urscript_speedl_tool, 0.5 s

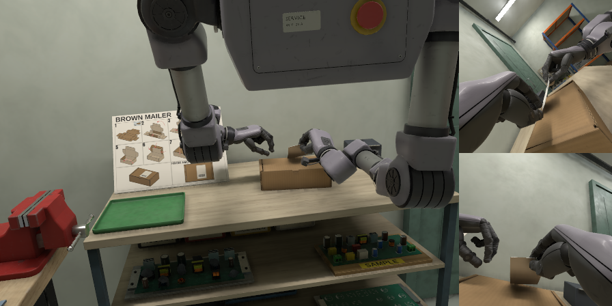R 226 280 1108, -32 40 86, 20 -86 47, 0, tips 15 43 123, 21 53 125, 5 52 124, -12 43 56, -28 41 51. L 113 298 1144, 62 76 17, -76 64 -10, 4, tips 15 -38 124, 21 -56 125, 5 -56 125, -11 -40 67, -27 -38 60. Base. Camera 1268, -2 25 97, 100 8 0

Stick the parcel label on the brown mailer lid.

speedl(in_tool([-0.018, -0.087, -0.001, -0.01, -0.01, 0.01]), a=5) # right
rq_move(255) # right
set_thumb([-0.001, -0.002, 0.000]) # right
set_index([0.000, -0.001, -0.002]) # right
set_middle([0.000, 0.002, 0.001]) # right
set_ring([0.000, 0.000, 0.000]) # right
set_little([0.000, 0.000, 0.000]) # right
speedl(in_tool([-0.012, -0.108, 0.126, -0.01, 0.01, 0.02]), a=5) # left
rq_move(246) # left
set_thumb([0.000, 0.000, 0.000]) # left
set_index([0.000, 0.000, 0.000]) # left
set_middle([0.000, 0.000, 0.000]) # left
set_ring([0.000, 0.000, 0.000]) # left
set_little([0.000, 0.000, 0.000]) # left
set_base([0.000, 0.000, 0.000])
